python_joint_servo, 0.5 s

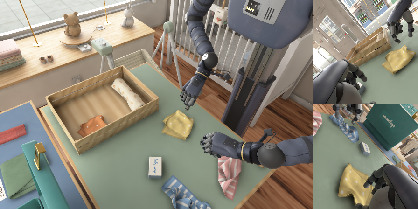R joints -17 31 -52 120 -37 -55 56, 294 -81 878, 20 -1 -98, 94 27 19, 22, tips 15 21 125, 15 72 125, 6 44 74, -10 41 66, -21 39 59. L joints 21 50 -54 95 112 -36 -80, 426 136 918, 10 -36 -93, -23 90 -38, 30, tips 15 -16 124, 15 -78 125, 7 -44 75, -10 -40 66, -22 -40 59. Torso joints 878. Base. Camera 872 328 1604, -46 -51 -72, -76 65 3
right.servo_j([-0.302, 0.541, -0.907, 2.093, -0.637, -0.958, 0.971])
right.gripper.move(0.022)
right.move_thumb(0.015, 0.021, 0.125)
right.move_index(0.015, 0.072, 0.125)
right.move_middle(0.006, 0.044, 0.074)
right.move_ring(-0.010, 0.041, 0.066)
right.move_little(-0.021, 0.039, 0.059)
left.servo_j([0.359, 0.879, -0.946, 1.654, 1.954, -0.621, -1.401])
left.gripper.move(0.030)
left.move_thumb(0.015, -0.016, 0.124)
left.move_index(0.015, -0.078, 0.125)
left.move_middle(0.007, -0.044, 0.075)
left.move_ring(-0.010, -0.040, 0.066)
left.move_little(-0.022, -0.040, 0.059)
torso.move(0.878)
base.move(0.000, 0.000, 0.000)

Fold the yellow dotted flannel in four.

right.servo_j([-0.303, 0.598, -0.980, 2.029, -0.849, -0.778, 0.933])
right.gripper.move(0.011)
right.move_thumb(0.016, 0.027, 0.124)
right.move_index(0.015, 0.067, 0.125)
right.move_little(-0.021, 0.038, 0.059)
left.move_little(-0.021, -0.040, 0.059)
